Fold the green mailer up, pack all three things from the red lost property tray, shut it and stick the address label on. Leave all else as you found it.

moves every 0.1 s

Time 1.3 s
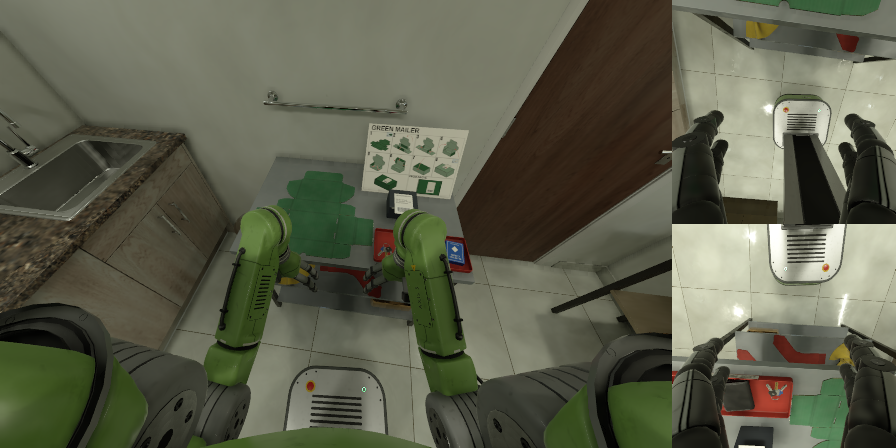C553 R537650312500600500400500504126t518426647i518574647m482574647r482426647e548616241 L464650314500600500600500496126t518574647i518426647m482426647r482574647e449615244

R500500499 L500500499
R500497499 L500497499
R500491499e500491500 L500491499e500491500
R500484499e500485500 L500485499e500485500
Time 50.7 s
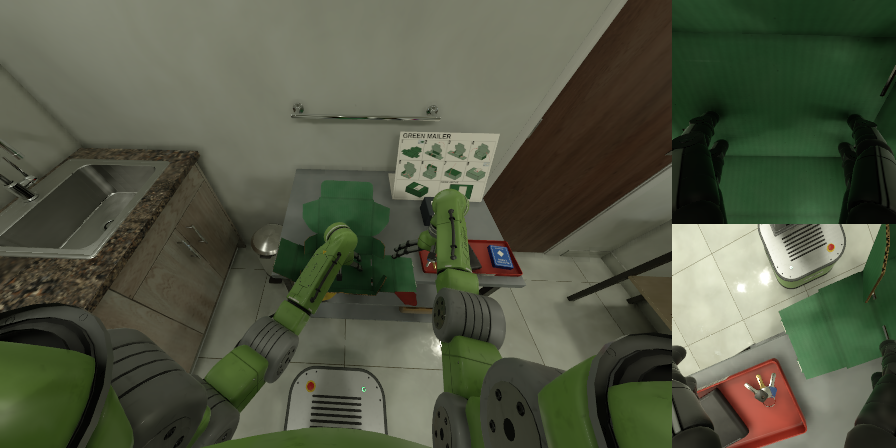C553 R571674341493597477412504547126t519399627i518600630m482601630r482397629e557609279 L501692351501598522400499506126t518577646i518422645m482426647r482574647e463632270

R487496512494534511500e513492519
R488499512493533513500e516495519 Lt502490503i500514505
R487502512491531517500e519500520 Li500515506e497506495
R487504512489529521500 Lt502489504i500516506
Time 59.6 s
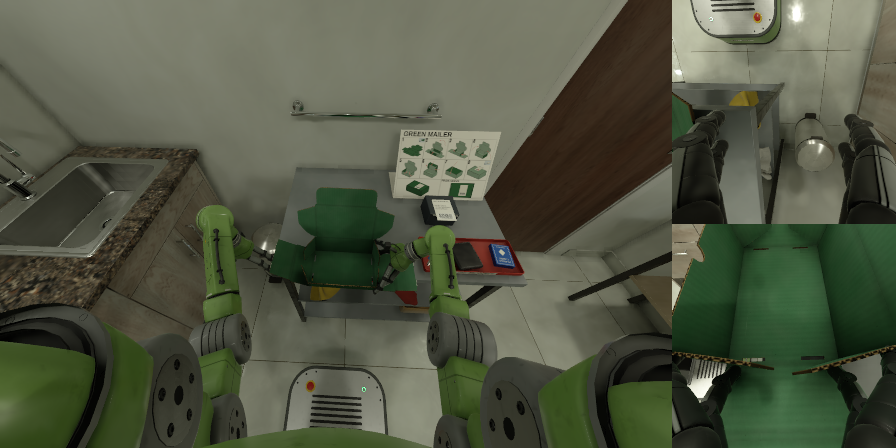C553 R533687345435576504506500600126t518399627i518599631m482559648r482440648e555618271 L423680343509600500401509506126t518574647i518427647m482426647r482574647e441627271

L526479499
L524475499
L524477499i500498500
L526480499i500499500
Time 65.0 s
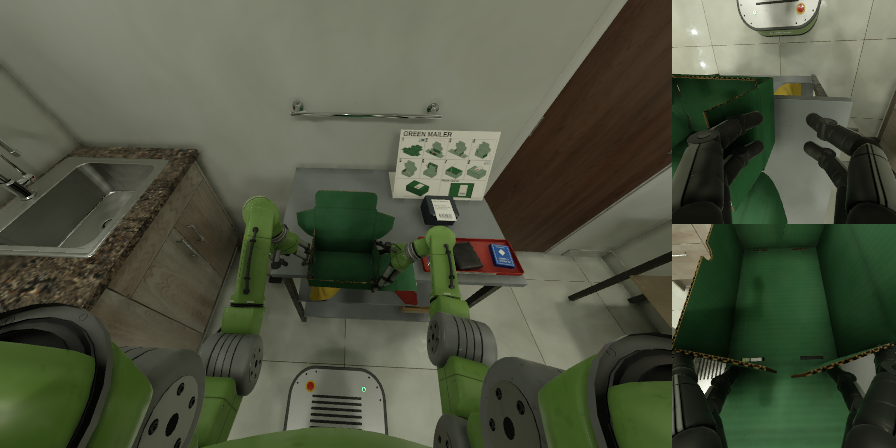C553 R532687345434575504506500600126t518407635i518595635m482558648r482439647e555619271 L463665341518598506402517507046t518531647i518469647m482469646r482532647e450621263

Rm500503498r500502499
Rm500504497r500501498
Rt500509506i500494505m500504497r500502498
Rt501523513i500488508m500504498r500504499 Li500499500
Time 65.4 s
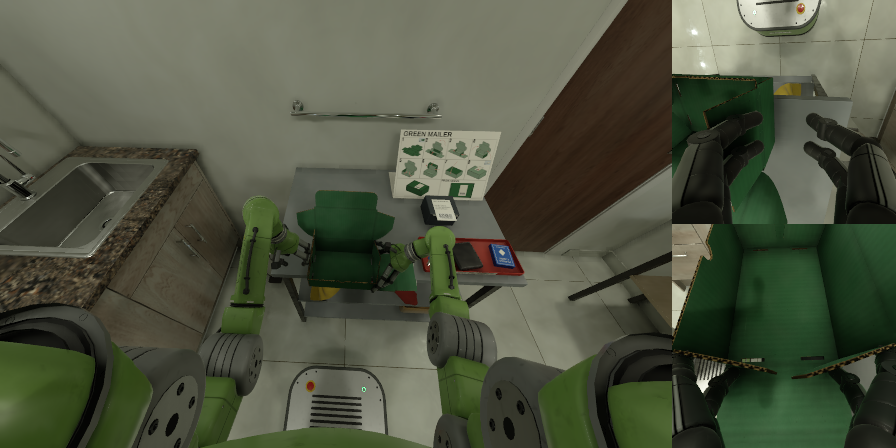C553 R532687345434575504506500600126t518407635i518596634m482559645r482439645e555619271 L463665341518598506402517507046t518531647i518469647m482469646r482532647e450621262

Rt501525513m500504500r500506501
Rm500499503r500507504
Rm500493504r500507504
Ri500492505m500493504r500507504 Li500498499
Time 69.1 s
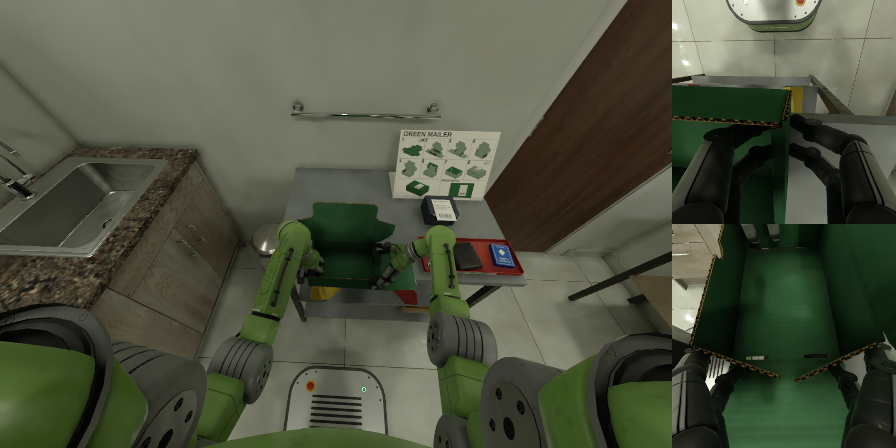C553 R533687345435576503506500600126t518419643i518588640m482562648r482444648e555618271 L475687341510599508401510506006t518511642i518489642m482490642r482511642e452629261

L497499502502501494500t500490497i500511496m500515494r500484494
L498500501502501493500i500514495m500517493r500484493
L498500501502500493500t500491496i500515493m500519491r500483492
Rm500499498r500497498 L498500501502500493500t500490496i500517493m500520490r500481491
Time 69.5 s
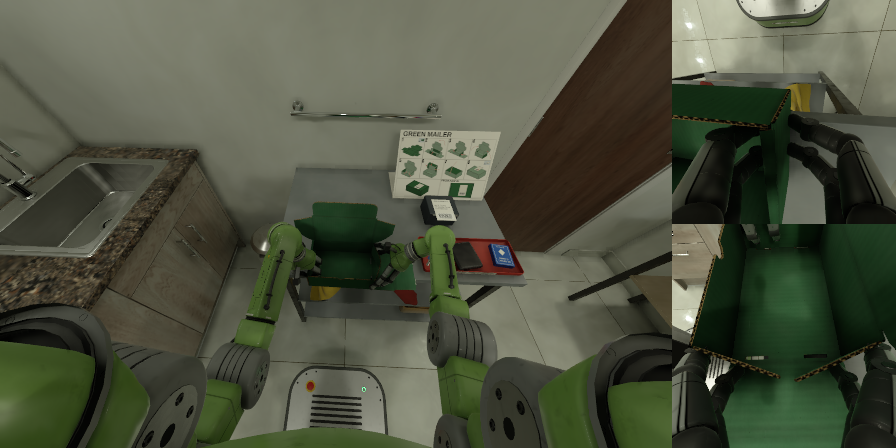C553 R532687345435576504506500600126t518419643i518588640m482562648r482444648e555618271 L474687341519598510402519508004t518510643i518489643m482490644r482510643e451630259

Rm500503497r500494496 L498501501502501494500t500489495i500518491m500521488r500480490
Rm500505496r500493496 Li500519491m500523488
Rm500502497r500491496 Lt500488494i500520489m500524486r500479488
Rm500498498r500490497 Li500522489m500525485r500478488
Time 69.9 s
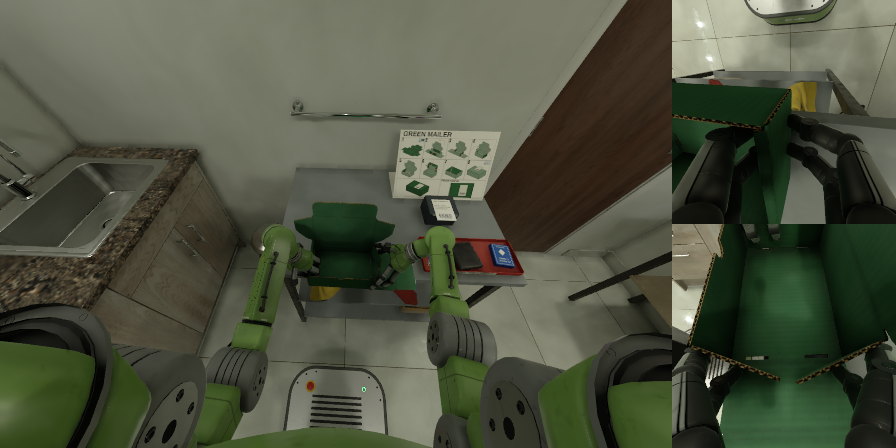C553 R532688344434575504506500600126t519420643i518588639m482564645r482441645e555619271 L474687341524596512403523509004t518509643i518489643m482490644r482509643e450630258

Rm500492501r500491499 Lt500487494i500523488m500526484r500476487
Lt500486493i500524487m500527483r500475486
Rm500494504r500505504 Lm500528482
Ri500492505m500493504r500507504 Lt500485492i500526485m500529481r500474484
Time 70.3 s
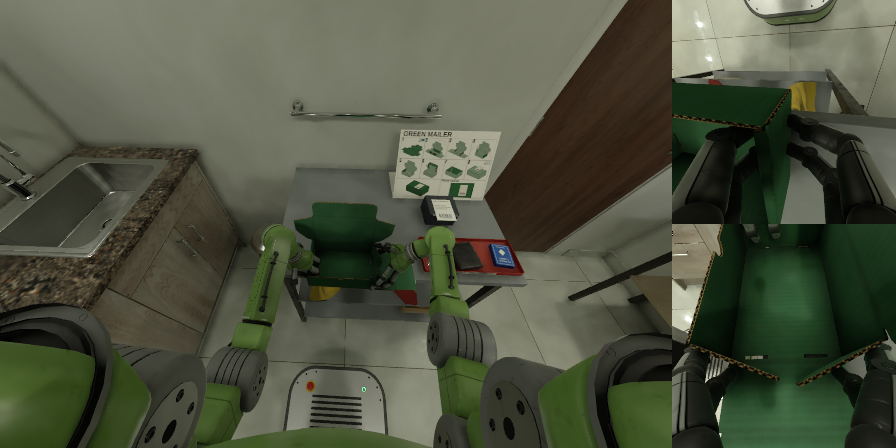C553 R532688344434575504506500600126t519420643i518588640m482562645r482437644e555619271 L474687341524596511403523509003t518509642i518489643m482490644r482509643e450630257

Ri500491505m500493504r500507504 Lt500484492m500530480r500473484
Rm500492504r500507504 Li500527484m500531480r500472483
Rm500490504r500508504 Lt500483491i500528483m500532478r500471482
Ri500491505m500487503r500511504 Lt500486493i500525486m500528482r500474485
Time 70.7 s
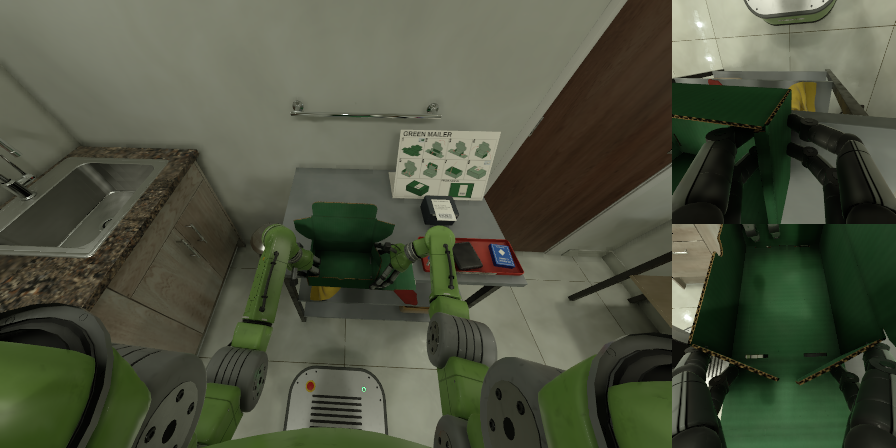C553 R533687345435576504506500600126t519420644i518587640m482562648r482437647e555619271 L474687341524596511403523509003t518509642i518489643m482490644r482509643e450630258

Lt500492497i500516493m500520489r500482492
Lt500496499i500510496m500514493r500489495
Lt500500501i500505498m500510495r500493497
Lt500501501i500503499m500507496r500495498
Lt500502501i500501500m500505497r500497499
Lt500502501i500499501m500504498r500498500
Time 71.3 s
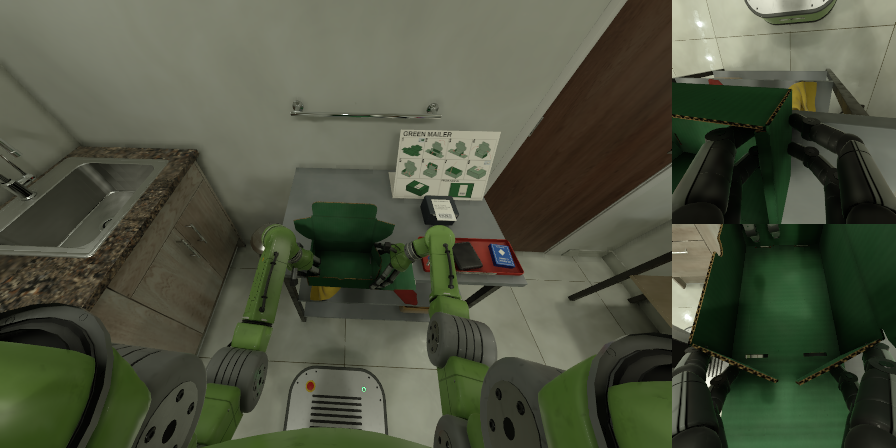C553 R533687345435576504506500600126t518420644i518587640m482561648r482437648e555618271 L474687341524596512403523509009t518513645i518488644m482489644r482511644e450630258

Li500498501m500503499r500499500
Lt500501501m500502499r500500501
Lm500501500r500499500
Li500499500m500500499r500499500
L499501500t500497499i500502499m500504499r500496499
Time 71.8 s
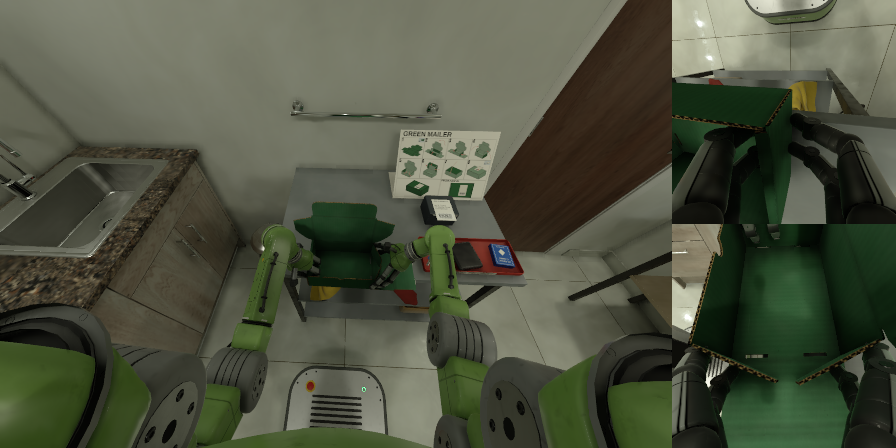C553 R532687345435576504506500600126t518420644i518587640m482561648r482437648e555618271 L474687341524596512403523509011t518513645i518486644m482488644r482512645e450631257

hold
Li500502500m500504500
L499501500
Lt500499500
Rt500510504i500493504m500498499r500503499 Lm500503499
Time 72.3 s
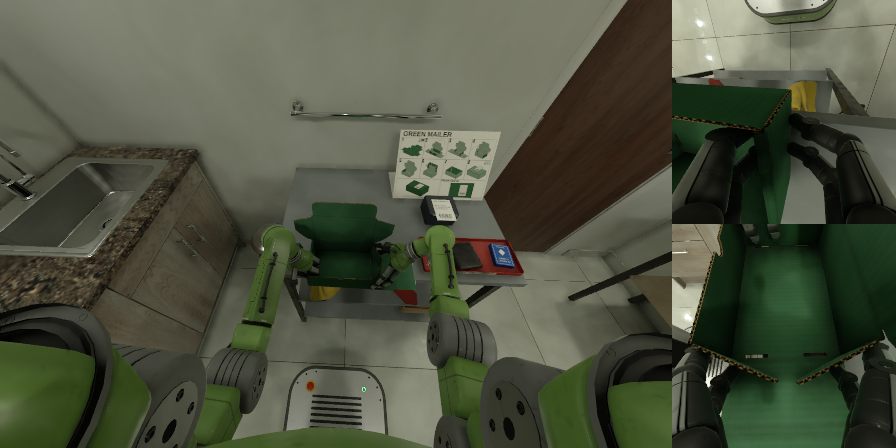C553 R532687345435576504506500600126t518420644i518587640m482561648r482437648e555618271 L474687341524596512403523509008t518512645i518487645m482488645r482511645e450631257

R496503499t500504502i500497502m500499500r500501500 Lr500498500
R498495499t500499500i500500499m500500501r500500501
R508489501t500498499i500500499m500501501r500498501
R520487501t500498499i500501500m500501501r500497501 Lr500497499
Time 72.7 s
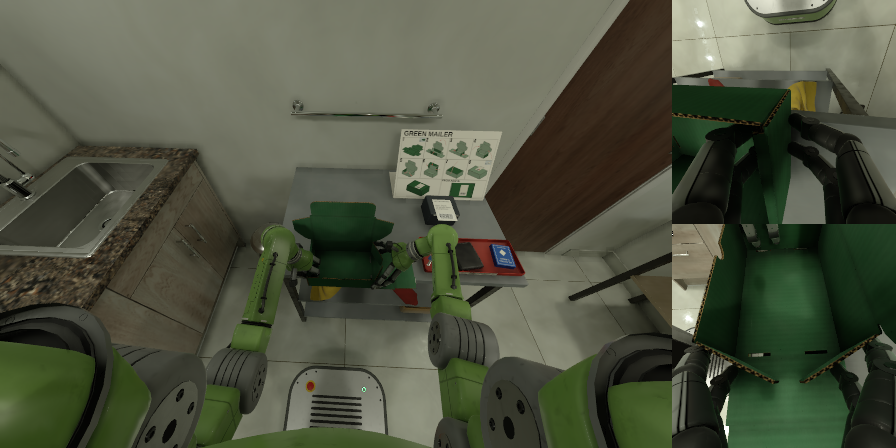C553 R535684344435576504506500600126t518418643i518588639m482563648r482436648e556618269 L474687340525596512403524509008t518512645i518487645m482489645r482512645e451630256

R529490501500499504500t500498498i500502499m500502500r500497500 L500500499
R533494501500497508500t500497498i500501499m500510499r500490499
R534495502501496510500t500494495i500502496m500519493r500482493
R532497503501496510500t500490492i500507493m500522489r500479489
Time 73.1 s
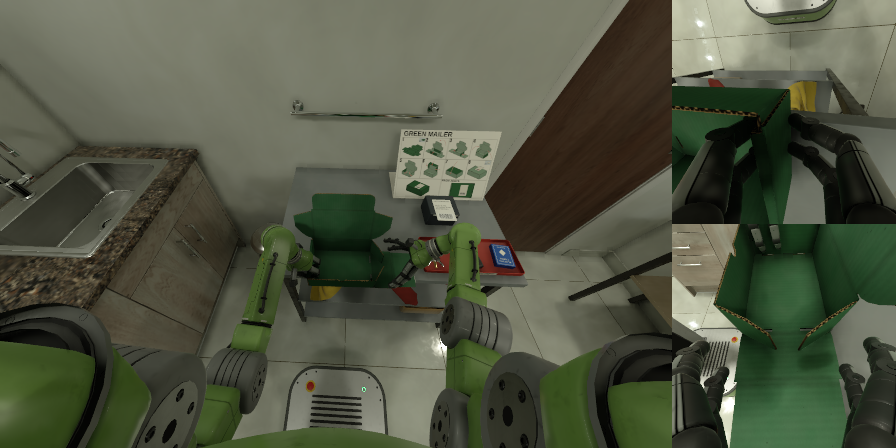C553 R547682345427568502502500600126t518413639i518590637m482577645r482422644e562615276 L474688340524596512403523509008t518511645i518487645m482489645r482512645e450631256

R522498502500498507500t500486489i500512491m500522487r500479487
R509499500500499503500t500487489i500511492m500522486r500479486
R501499498t500492493r500485490
Rt500497497i500503498
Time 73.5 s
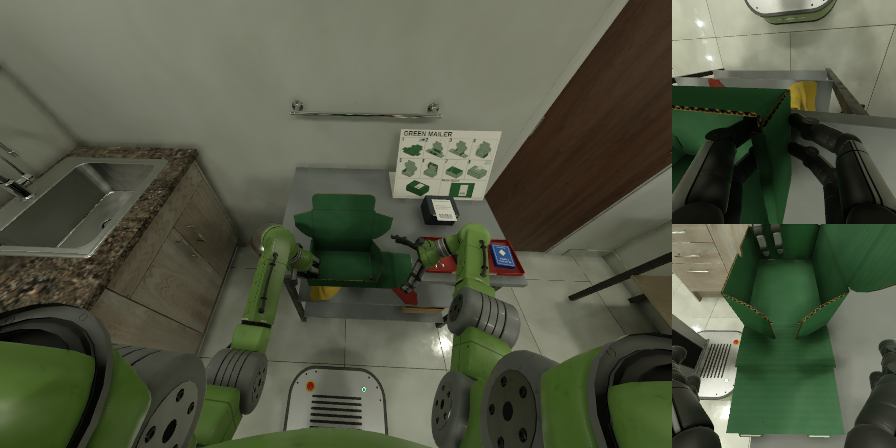C553 R551681345423564501500500600126t518399627i518600630m482601630r482400630e567614280 L474687340524596512403523509008t518511645i518487645m482489645r482512645e450630256

R500499499500499499500t500502500i500498501m500499500r500502501
R510493499502489494500t500508506i500491505m500491505r500510506
R522484498505477486500t500512510i500487508m500487508r500513508
R526477499508469481500t500512510i500487508m500487508r500513508
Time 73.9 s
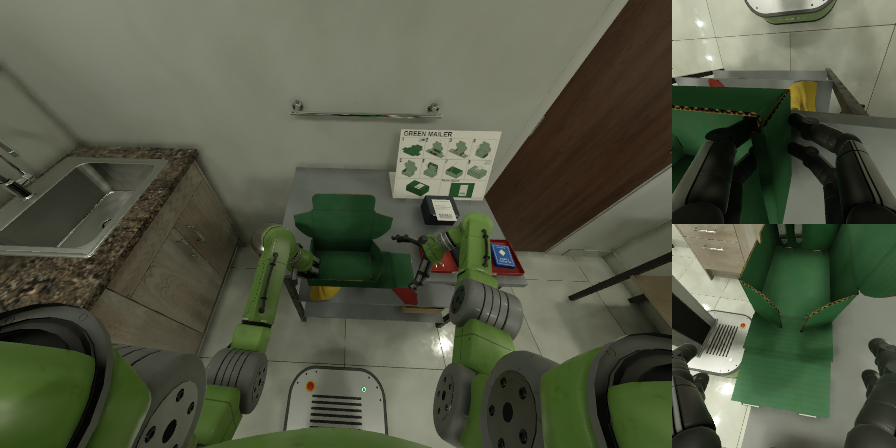C553 R557678345433573489480496598126t518408635i518591636m482591636r482410636e568611283 L474688340524596512403523509008t518511645i518487645m482489645r482512645e450630256

R520476498508466480500t500511508i500488508m500488508r500511507
R512477498508465479500t500511508i500489508m500488508r500511508
R506478499508465479500t500510507i500490507m500490507r500510507
R498481498512467481500t500509506i500488505m500489505r500511505
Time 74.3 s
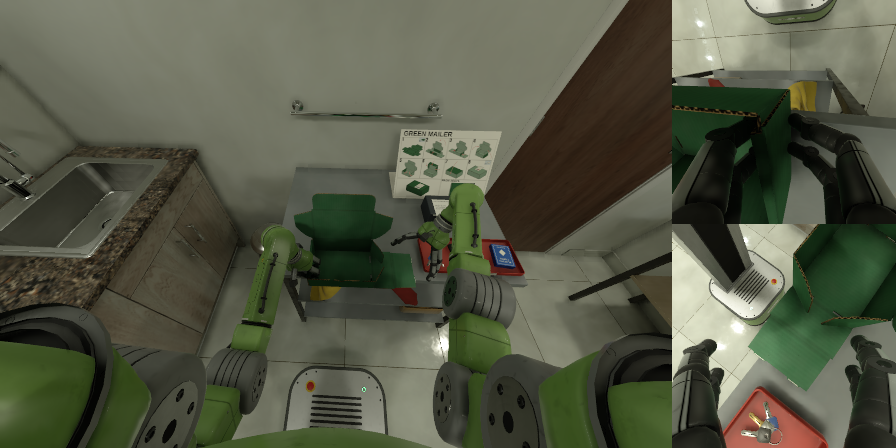C553 R563669344465590475436497577126t518422644i518578645m482578645r482422645e563606286 L474688340524596512403523509008t518511645i518487645m482489645r482512645e450630256

R491483497517469485500t500509503i500486503m500488503r500514503
R478485496522470488500t500509501i500488501m500488501r500512501
R466487495525471491500t500507500i500489500m500489500r500511500
R455490495526471492500t500505500i500489500m500489500r500511500
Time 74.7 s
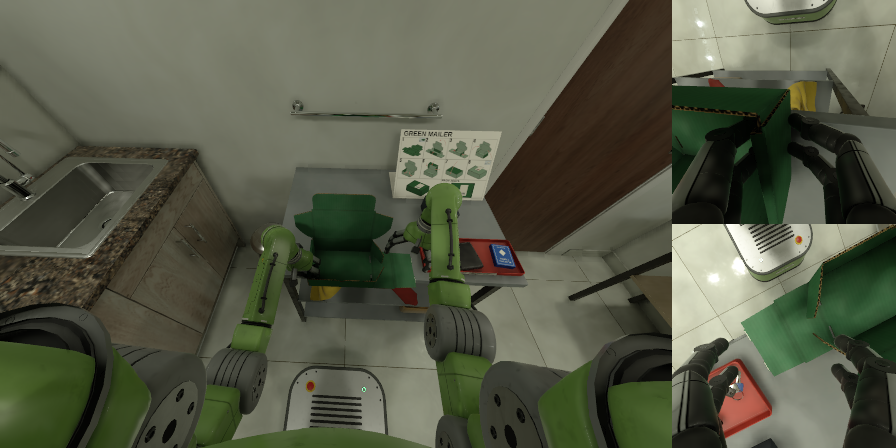C553 R554664343488599497409490541113t518432647i518561647m482562647r482438647e553613273 L474688340524596512403523509008t518511645i518487645m482489645r482511645e450630256

R449494495525471493500t500506500i500489500m500488500r500511500
R447496498520476495500t500509500i500489500m500488500r500511500
R448499501514484498500t500510500i500496500m500495500r500504500
R447500504508490501500t500510500i500496500m500495500r500504500
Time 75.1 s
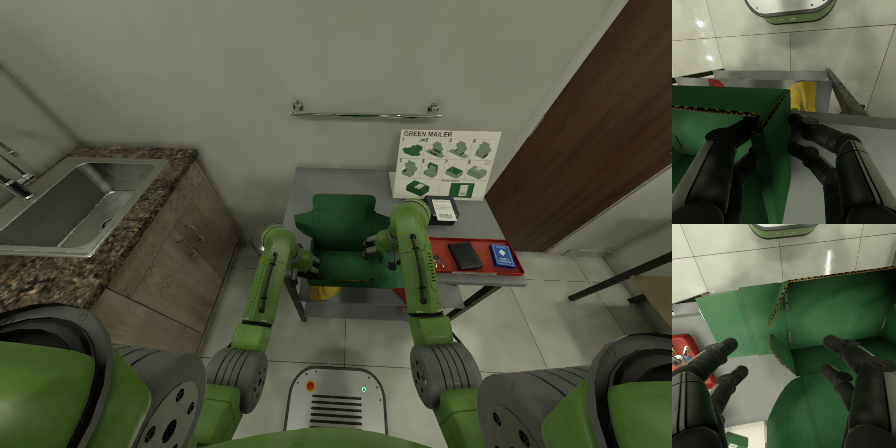C553 R533663344492598519401490510091t518443647i518551647m482551647r482449647e547623259 L474688340524596512403523509008t518511645i518487645m482489645r482511645e451631256

R445500506504493502500t500509500i500497500r500503500
R442499508503494502500t500499500i500495500m500495500r500505500
R441500509503495503500t500509500i500479498m500479498r500521498
R445506515501496505500t500502500i500499500m500500499r500501500
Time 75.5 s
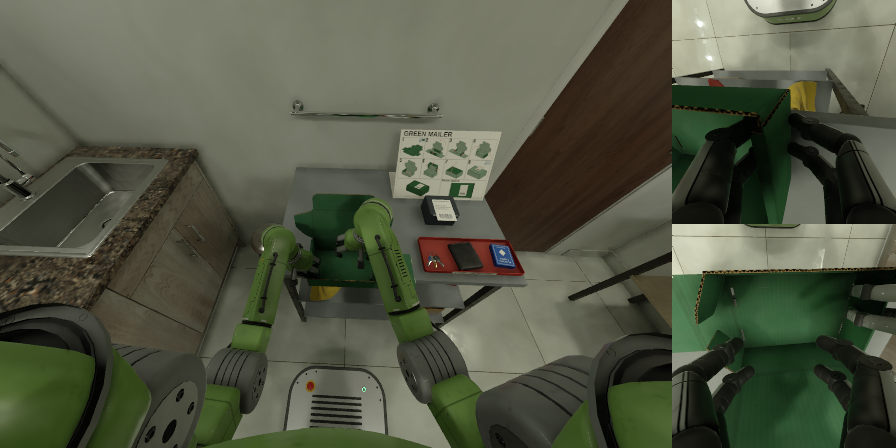C553 R509663347488597523401487501071t518452647i518538646m482538646r482461646e542623262 L474688340524596512403523509008t518511645i518487645m482489645r482511645e451631256

R451514522498498507500t500503500i500505500m500505500r500495500
R455518526497499508500
R457519526497499508500
R470513518498499506500
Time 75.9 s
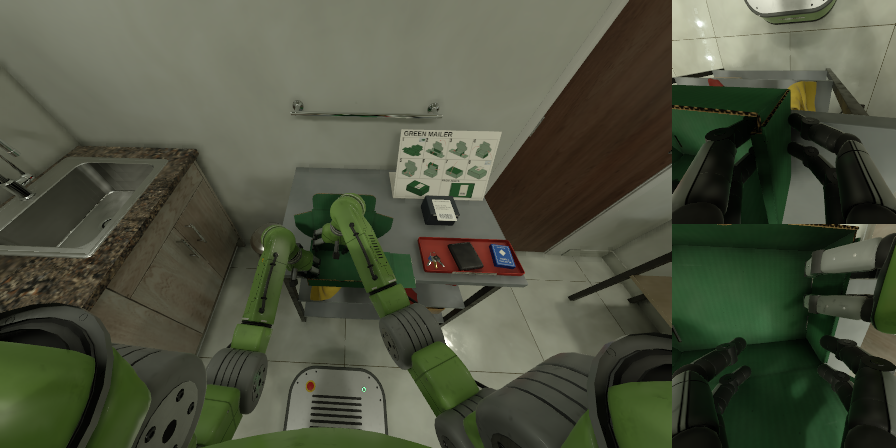C553 R490671357479596517402478499080t518452647i518547647m482547646r482452647e534621274 L474688340524596512403523509008t518511645i518487645m482489645r482511645e451630256

R487505508m500501500
hold
hold
hold
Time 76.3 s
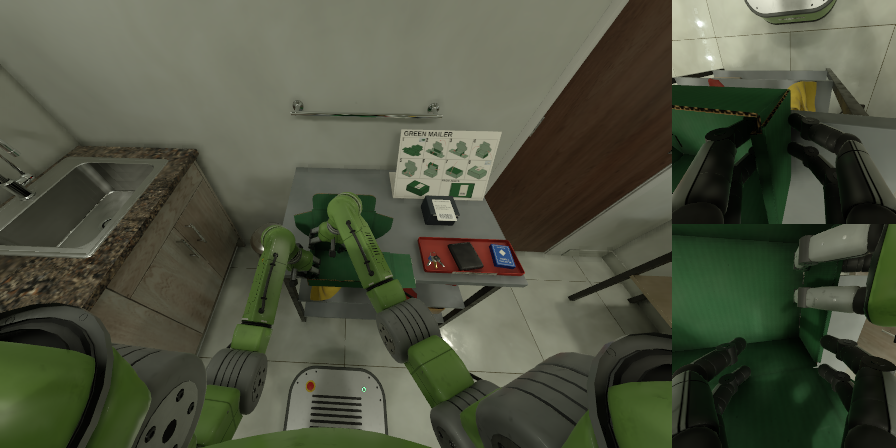C553 R489671358477596517403477499080t518452647i518548647m482548646r482452647e533621277 L474688340524596512403523509008t518511645i518487645m482488645r482511645e451631256

hold
hold
R501499499
hold
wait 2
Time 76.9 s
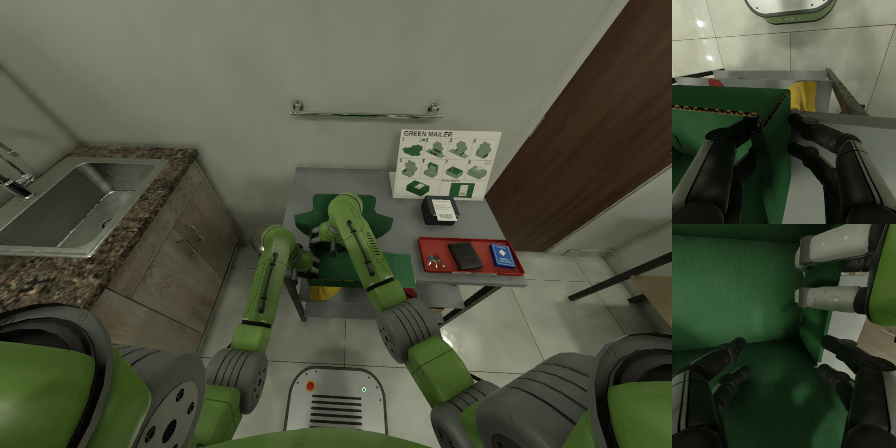C553 R489671358477596517403477499080t518452647i518548647m482548646r482452647e533621277 L474688340524596512403524509008t518511645i518487645m482488645r482511645e451631256

R499503499
R499506498
R498507497
R498507498
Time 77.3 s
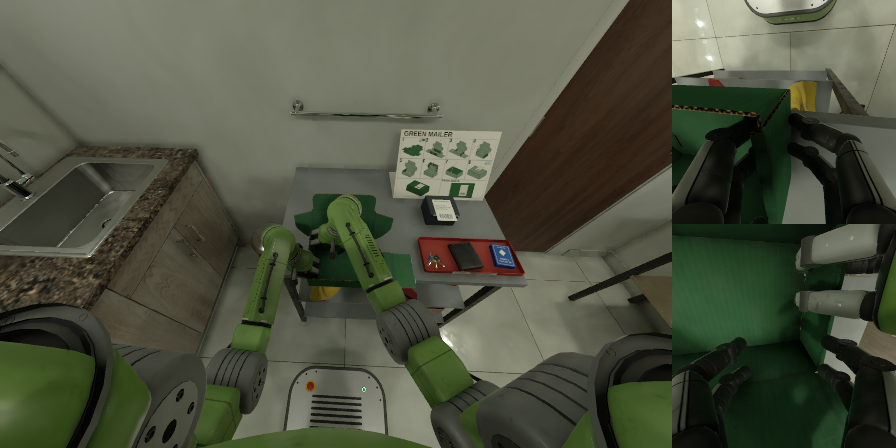C553 R488673358477596517403477499079t518452647i518547647m482548646r482452647e533622276 L474688340524596512403524509008t518511645i518487645m482488645r482511645e451631256

R501509498
R504512498 Li500501500
R506516498
R506519498 Lm500502499
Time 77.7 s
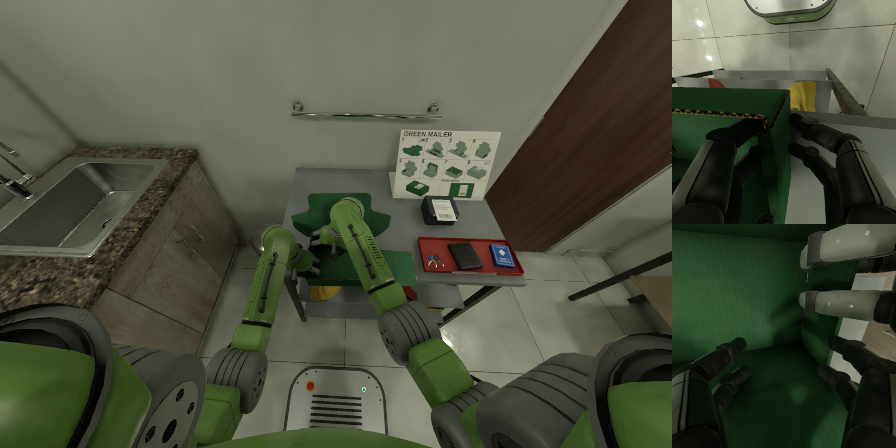C553 R489675358474595518403474499088t518452647i518556645m482548646r482452647e534623276 L473688341524596512403523509008t518512645i518487645m482489645r482512645e451631257

R506519498i500493502
R505517497i500487503 Lm500501500
R505516497i500480504
R505516497i500474504 Lr500495498
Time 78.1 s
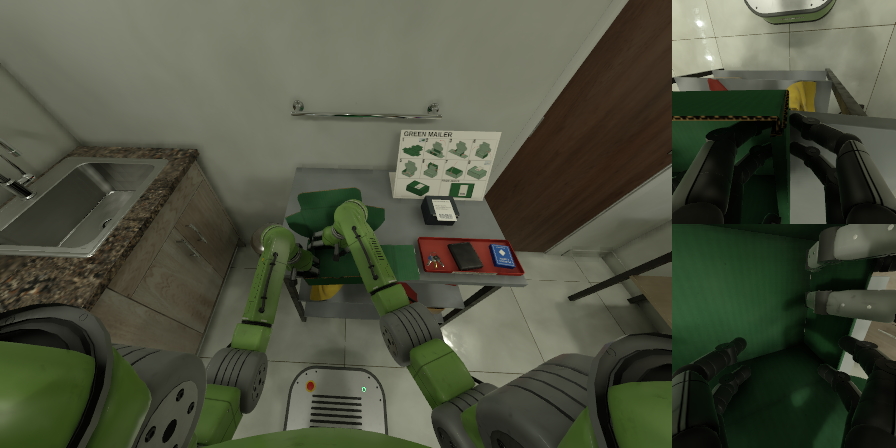C553 R490677359472594518404472499099t518452647i518567643m482548646r482452647e535624276 L474688341524596512403523509009t518512645i518487645m482489645r482513645e451631257

Ri500470504
Ri500465504
Ri500462503
Ri500458503
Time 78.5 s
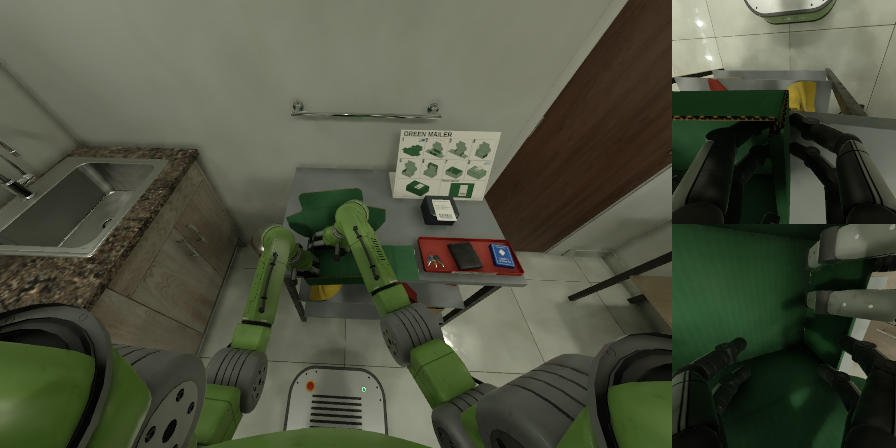C553 R490677359471594518404471499097t518452647i518565644m482548646r482452647e535624276 L474688341524596512403523509009t518512645i518487645m482489645r482513645e451631257

Ri500456502
R504516497i500455500
R503516497i500455499
R501515497i500457498 Lm500502498r500497499
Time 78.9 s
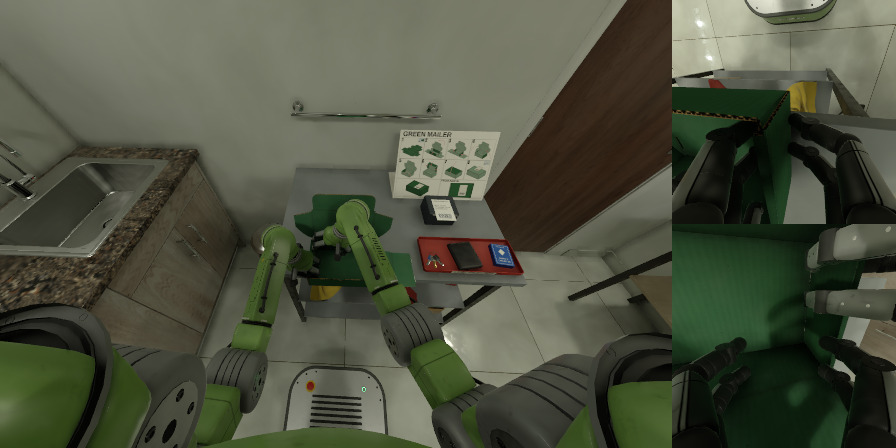C553 R491679358472595516404472499064t518452647i518532646m482548646r482452647e535624277 L474688341524596512403523509008t518511645i518487645m482488646r482512645e450631257

R497509499i500475499 Li500501499
R494489501i500516502 Lm500503499
R495487498i500527502 Lr500498500
R496486497i500524501
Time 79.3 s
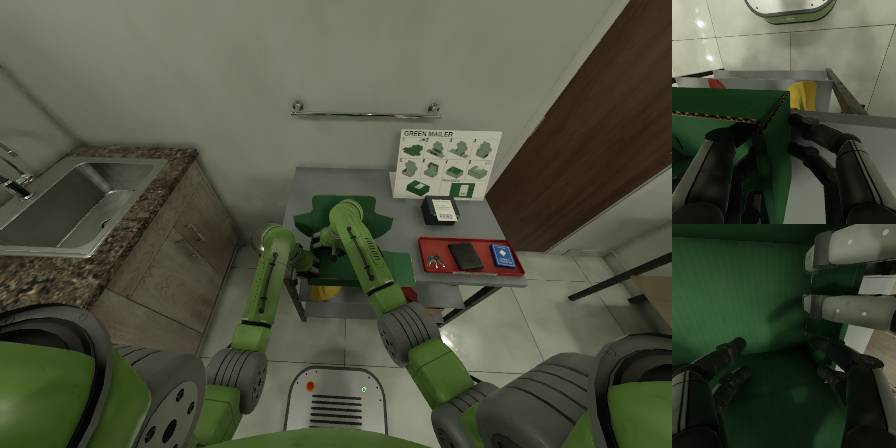C553 R489677357477596517403476499071t518451647i518539647m482547646r482452647e534623275 L474688340525596512403524509009t518511645i518487645m482488645r482512645e451630256

R498485498
R502483498
R505484498
R504490499
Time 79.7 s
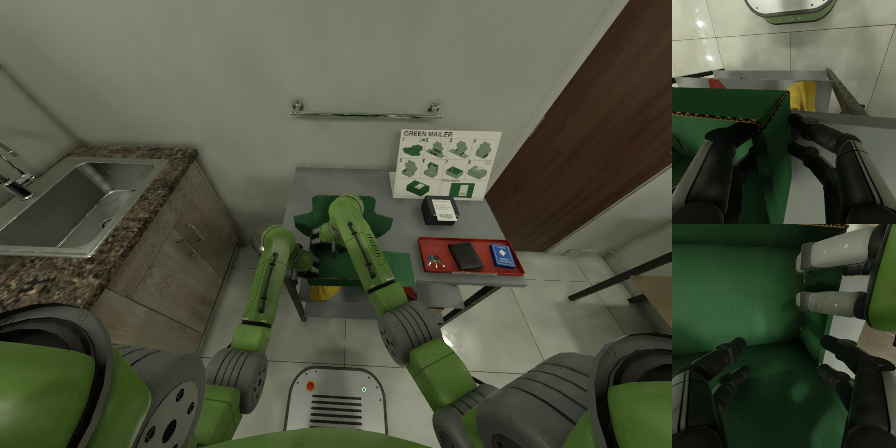C553 R490670357477596518403477499079t518451647i518547647m482548646r482452647e534621275 L474688340524596512403524509009t518511645i518487645m482489645r482512645e451631256

Ri500501500
hold
hold
R499503500
R497507501
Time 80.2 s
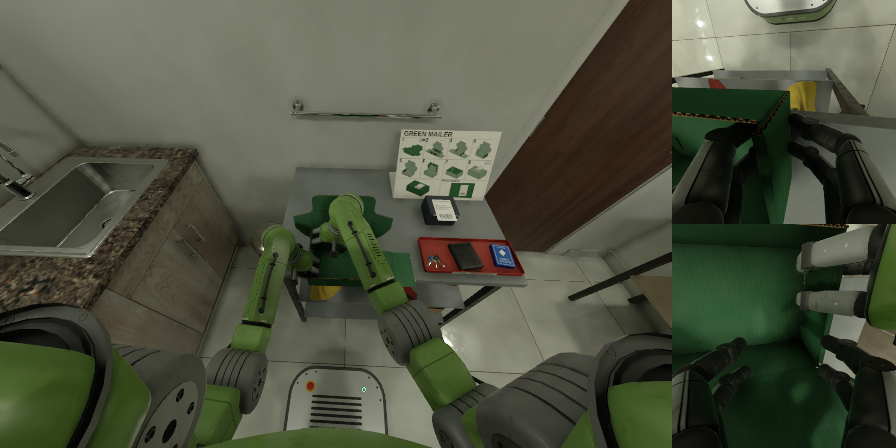C553 R490671357477596517403477499080t518452647i518548647m482548646r482452647e534621276 L474688340524596512403523509009t518511645i518487645m482489645r482512645e451631256

R496509502500499500500
R496510502
R499510501
R504512499
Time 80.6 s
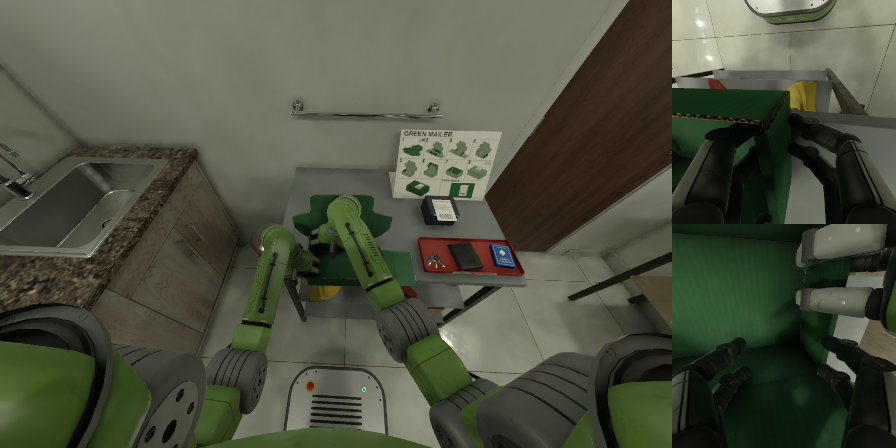C553 R488674359476596517403476498081t518452647i518549646m482548646r482452647e533622277 L474688340524596512403523509009t518511645i518487645m482489645r482512645e451631256

R508515498 Lr500497499
R509518498500500499500 Lm500502499
R508518498i500495502
R506518497i500490503
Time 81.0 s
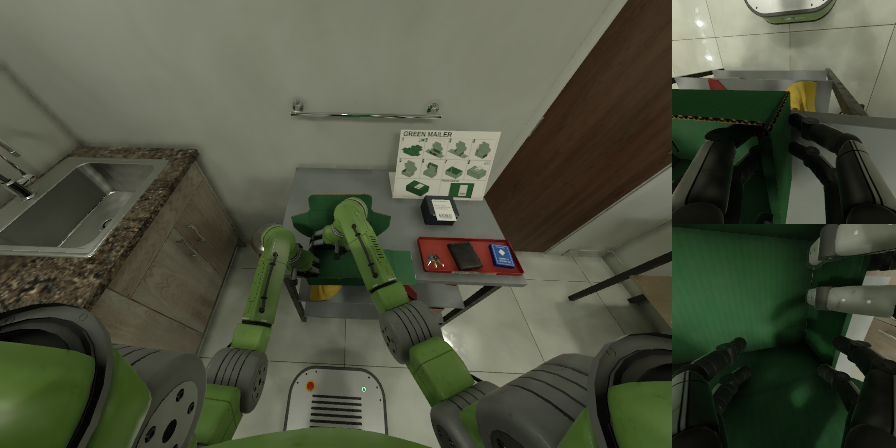C553 R491676360473595517404473498093t518452647i518561644m482548646r482452647e534623277 L473688341524596512403523509008t518512645i518487645m482489645r482513645e450631257

R505517497i500485503
R505517497i500480504 Lm500501500
Ri500475504
Ri500471504
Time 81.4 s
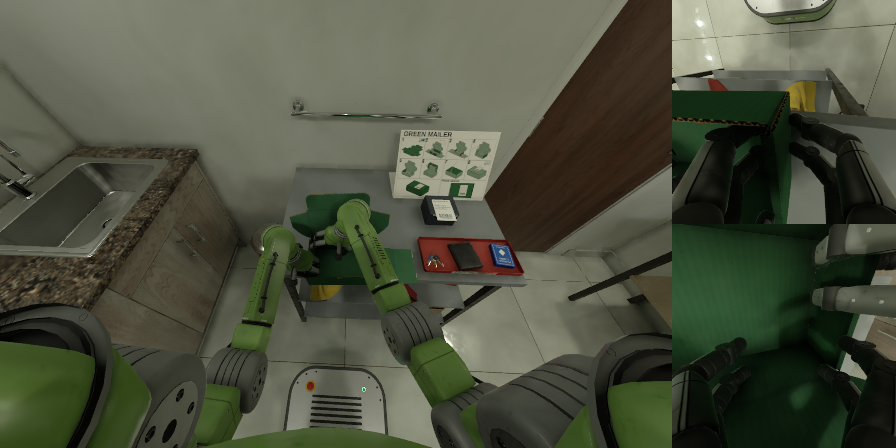C553 R492677360471594517404471498097t518452647i518565644m482548646r482452647e535624277 L474688341524596512403523509008t518512645i518487645m482489645r482513645e451631257

Ri500467504 Lr500495498
Ri500464503
Ri500463502 Lm500501499
Ri500463501 Lr500496499
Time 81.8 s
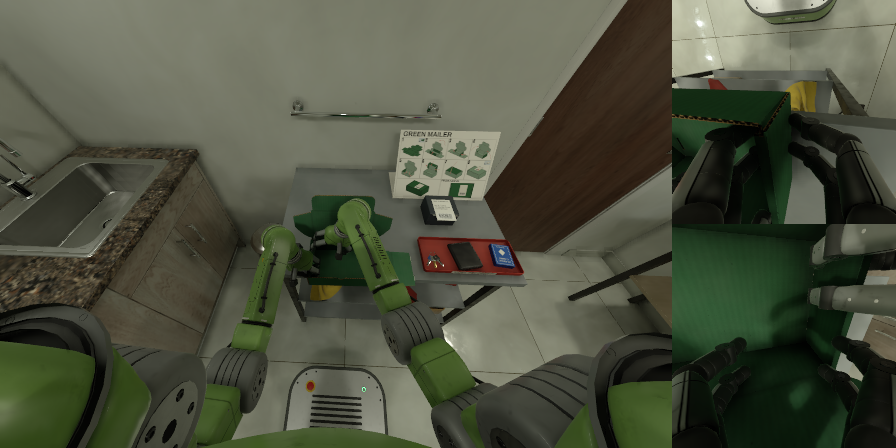C553 R491677360470594517405470498091t518452647i518559645m482548646r482452647e536624277 L474688341524596512403523509009t518512645i518487645m482489645r482512645e450631257

R502515497i500461500 Lm500502499
R500511497i500460500
R498508497i500459499 Lr500497499
R497506497i500460498
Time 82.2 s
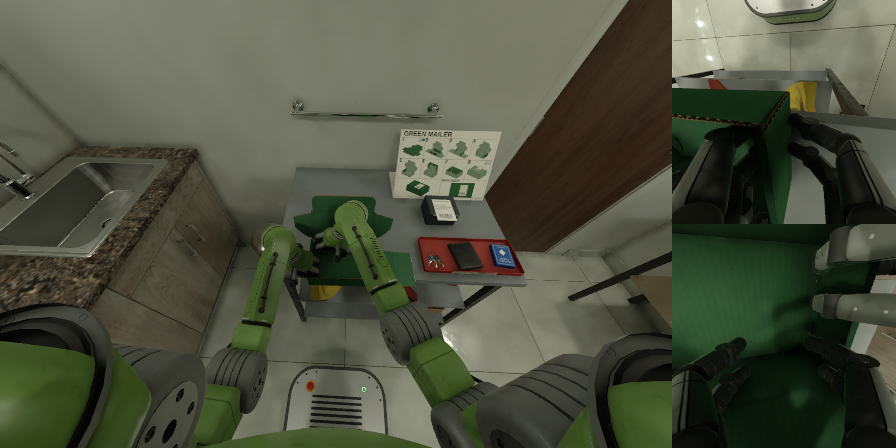C553 R491679358474595516403474498056t518452647i518524645m482548646r482452647e535624276 L474688340524596512403524509009t518511645i518487645m482488645r482512645e451630256

R493490501i500509501
R493486498i500525502
R496483497i500526501
R502481497
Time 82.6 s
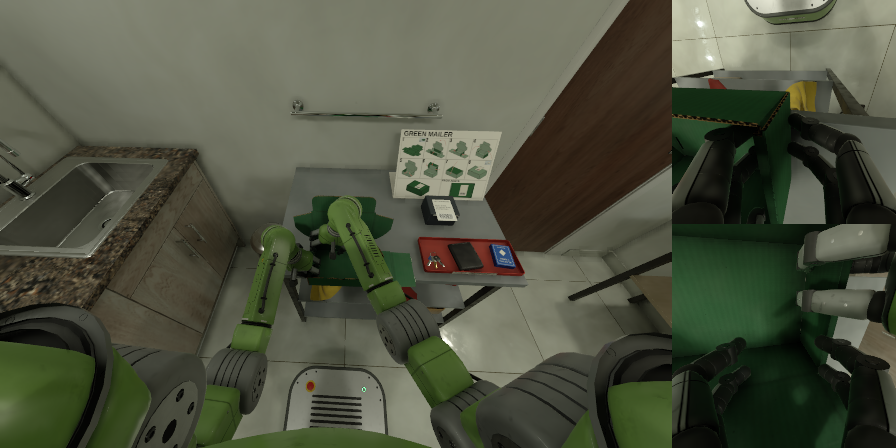C553 R489673358476596517403476498076t518452647i518544647m482548646r482452647e533622276 L474688340524596512403524509009t518511645i518487645m482488645r482512645e451631256

R505485498
R504491499
hold
hold
hold
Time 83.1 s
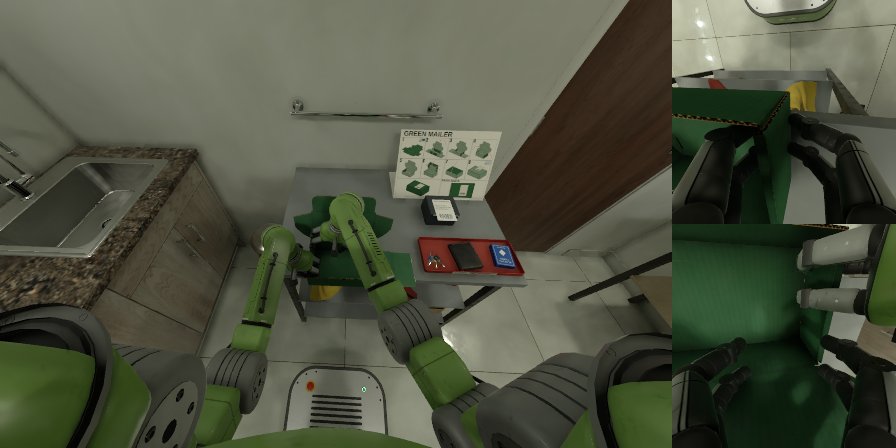C553 R490670358477596517403476498080t518452647i518547646m482548646r482452647e534621276 L474688340524596512403524509009t518511645i518487645m482488645r482512645e451631256

R521491490500501497500t500496500i500505500m500505500r500495500 Lt500497498i500505498m500507497r500494497
R542482480499501494500t500490500i500511500m500511500r500490500 Lt500487494i500519492m500520490r500480491
R555478476498502492500t500485500i500516500m500515500r500485500 Lt500478488i500532481m500533479r500467480
R557480477498502491500t500485500i500517500m500517500r500483500 Lt500475485i500535477m500537474r500463475
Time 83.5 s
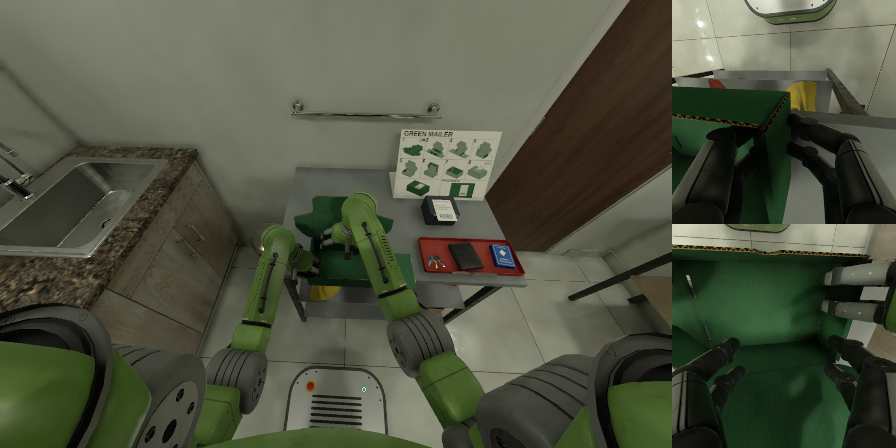C553 R504665352483597517401483500100t518442647i518558647m482558647r482443647e539620270 L474688340525596512403524509004t518509644i518489644m482490645r482509644e451630256

R558486480498502491500t500484499i500518499m500517499r500482499 Lm500537474
R558491482497502491500t500484496i500517496m500517496r500483496 L500499499t500477486r500465476
R559498485496501491500t500483493i500517492m500517492r500483492 L500499494i500535477
R559503487496501491500t500483489i500517489m500517489r500483489 L499498489
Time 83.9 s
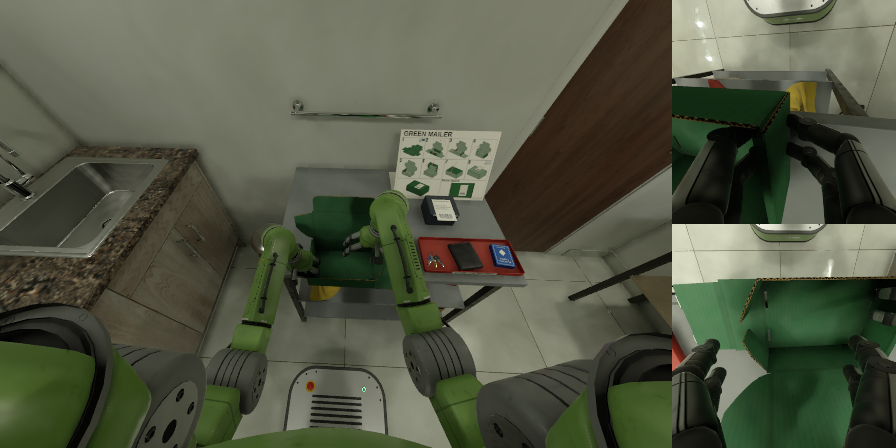C553 R527661345495599514400494503126t518420643i518579643m482579643r482421643e544619263 L474688339524596512403523509003t518508644i518489644m482490645r482509644e450630255

R561507488496501492500t500483487i500519488m500519488r500481488 L499498490
R562508489496501492500t500483487i500518489m500518489r500482489 L500499495
R563509490495501492500t500490491
R563509491495501492500r500495496
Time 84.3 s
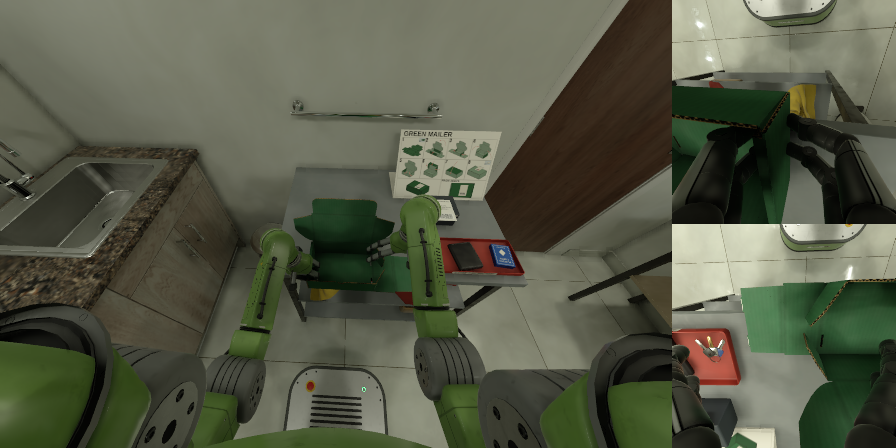C553 R552664341505599509400505504126t518400628i518602629m482601630r482398630e548620261 L474687337524596512403523509003t518508644i518489644m482490645r482509644e450631253

R563509492495501492500
R561511493495501492500
R550519494496500493500
R538527495497500494500
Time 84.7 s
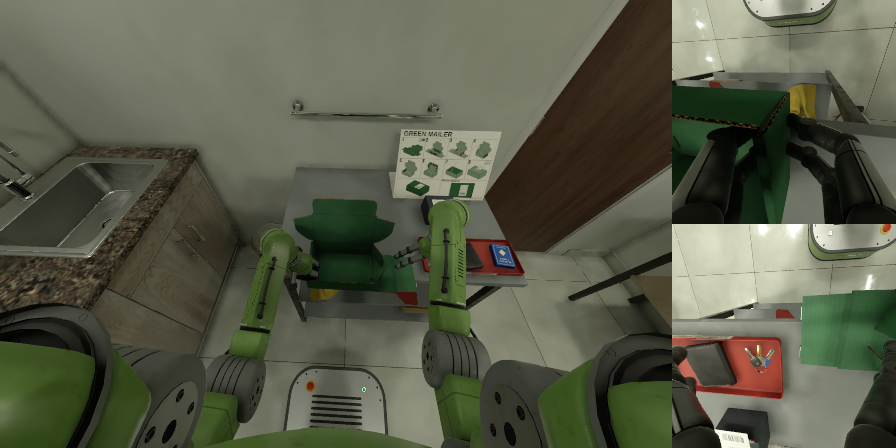C553 R576669339514599502401514504126t518400628i518603629m482603629r482398628e552622263 L474687337524596512403523509003t518508644i518489644m482490645r482509644e450631253

R530532495498500494500
R526533496498500494500
R517534497
R507533498
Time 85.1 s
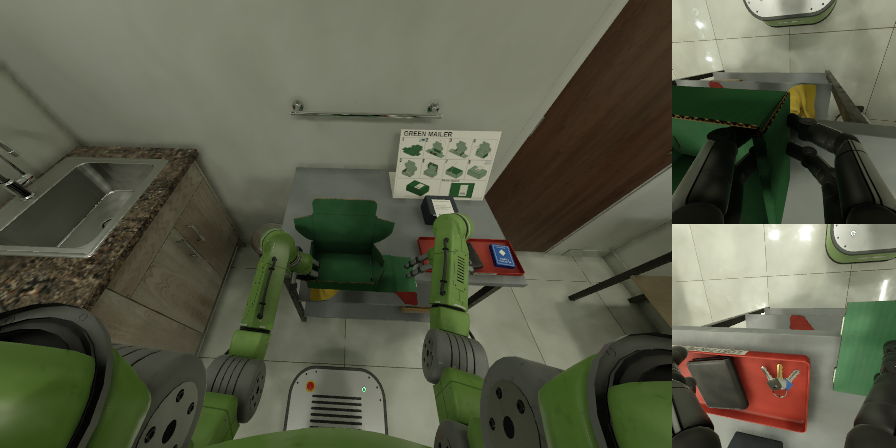C553 R587683337520598498402520503126t518400628i518603629m482603629r482397628e554628264 L474687337524596512403523509003t518508644i518489644m482490645r482509644e450631253

R501528499
R499520499501500499500
R499510499
R499506498
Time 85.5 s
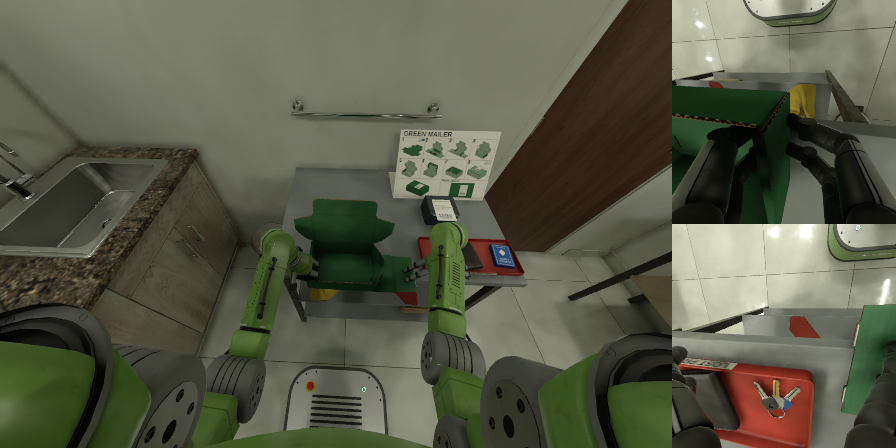C553 R587690338520598499402520503126t518400628i518604628m482604628r482397628e554630264 L474687337524596512403523509003t518508644i518489644m482490645r482509644e450631253

Ri500498501m500498501
hold
hold
Ri500498501
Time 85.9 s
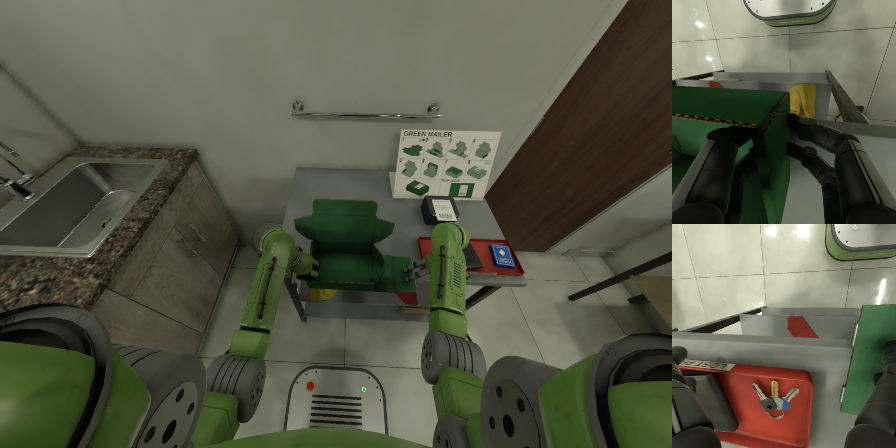C553 R587690338518598500402518503126t518400628i518602628m482602629r482397628e555630264 L474688337524596512403523509003t518508644i518489644m482490645r482509644e450631253

L500498499
L500498498t500478487i500535476m500538473
hold
L500499499
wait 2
